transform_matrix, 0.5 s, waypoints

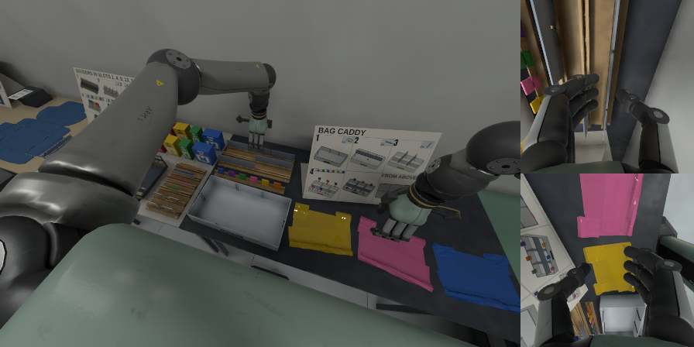R 401 -265 932, 0 0 -100, -100 0 0, 50, tips 0 -35 145, 23 33 146, 0 33 146, -23 33 146. L 676 196 852, -1 0 -100, 100 0 -1, 26, tips 0 23 145, 23 -21 147, 0 -21 147, -23 -21 147. Base. Head 17 54. Camera 126 20 1422, 55 17 -82, 29 -96 0
right matrix: -0.003 -1.000 -0.003 0.401 -1.000 0.003 -0.002 -0.265 0.002 0.003 -1.000 0.932; gripper: 0.050; thumb: 0.000 -0.035 0.145; index: 0.023 0.033 0.146; middle: 0.000 0.033 0.146; ring: -0.023 0.033 0.146
left matrix: -0.004 1.000 -0.010 0.676 1.000 0.004 0.000 0.196 0.000 -0.010 -1.000 0.852; gripper: 0.026; thumb: 0.000 0.023 0.145; index: 0.023 -0.021 0.147; middle: 0.000 -0.021 0.147; ring: -0.023 -0.021 0.147
base: 0.000 0.000 0.000
head: 0.299 0.951

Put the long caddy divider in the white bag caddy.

right matrix: -0.003 -1.000 -0.003 0.400 -1.000 0.003 -0.003 -0.265 0.003 0.003 -1.000 0.932; thumb: 0.000 -0.035 0.144; index: 0.023 0.033 0.147; middle: 0.000 0.033 0.147; ring: -0.023 0.033 0.147
left matrix: -0.004 1.000 -0.005 0.681 1.000 0.004 0.001 0.196 0.001 -0.005 -1.000 0.840; gripper: 0.020; thumb: 0.000 0.019 0.145; index: 0.023 -0.017 0.147; middle: 0.000 -0.017 0.147; ring: -0.023 -0.016 0.147
head: 0.296 0.953
